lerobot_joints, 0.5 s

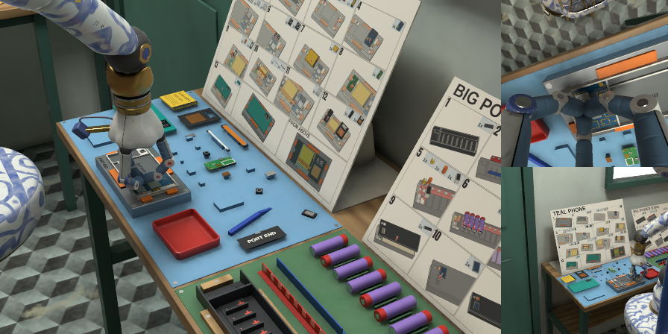R joints -105 -37 -110 133 -52 46 -8, 376 -90 39, 0 0 -100, 76 64 0, 0, tips 0 -8 130, 6 3 130, -7 4 131. Torso joints 479. Base. Camera 40 -1073 717, 42 74 -53, 87 -49 0
{"j1.pos": -104.9, "j2.pos": -37.3, "j3.pos": -109.8, "j4.pos": 132.7, "j5.pos": -52.2, "j6.pos": 46.1, "j7.pos": -8.0, "grip.pos": 0, "thumb_x.pos": 0.0, "thumb_y.pos": -8.5, "thumb_z.pos": 130.1, "index_x.pos": 6.0, "index_y.pos": 3.0, "index_z.pos": 129.9, "middle_x.pos": -7.0, "middle_y.pos": 3.5, "middle_z.pos": 130.6, "t1.pos": 479.3, "forward.pos": 0.0, "left.pos": 0.0, "turn_left.pos": 0.0}

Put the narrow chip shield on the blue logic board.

{"j1.pos": -124.9, "j2.pos": -45.6, "j3.pos": -112.6, "j4.pos": 117.7, "j5.pos": -48.6, "j6.pos": 59.7, "j7.pos": -8.8, "grip.pos": 43, "thumb_x.pos": 0.0, "thumb_y.pos": -38.7, "thumb_z.pos": 141.2, "index_x.pos": 36.0, "index_y.pos": 20.8, "index_z.pos": 143.7, "middle_x.pos": -36.0, "middle_y.pos": 20.2, "middle_z.pos": 143.4, "t1.pos": 479.6, "forward.pos": 0.0, "left.pos": 0.0, "turn_left.pos": 0.0}
